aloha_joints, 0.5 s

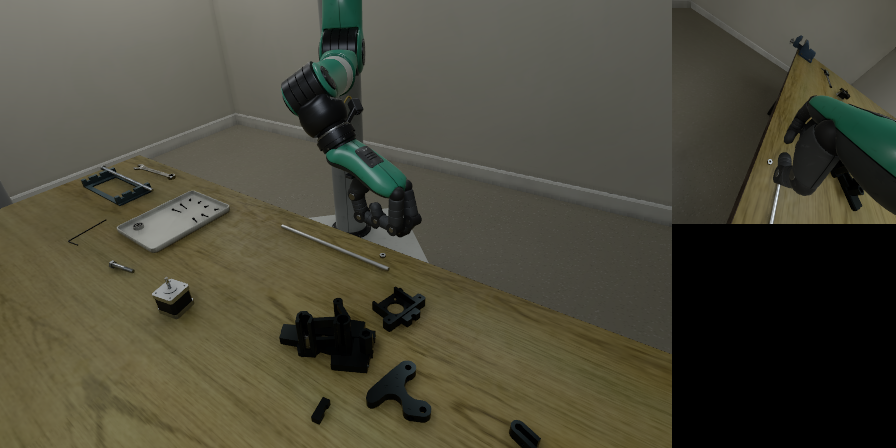R joints 16 13 85 32 -77 -58, 648 -36 59, 1 1 -100, 76 65 1, 8, tips 24 38 133, 26 79 135, 9 54 93. Camera 1241 -161 467, -84 6 -54, 12 99 -7
[0.273, 0.233, 1.477, 0.551, -1.345, -1.006, 0.07, 0.024, 0.038, 0.133, 0.026, 0.079, 0.135, 0.009, 0.054, 0.093]

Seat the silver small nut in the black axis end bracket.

[0.273, 0.231, 1.412, 0.561, -1.283, -1.041, 0.06, 0.024, 0.038, 0.133, 0.026, 0.079, 0.136, 0.009, 0.054, 0.093]
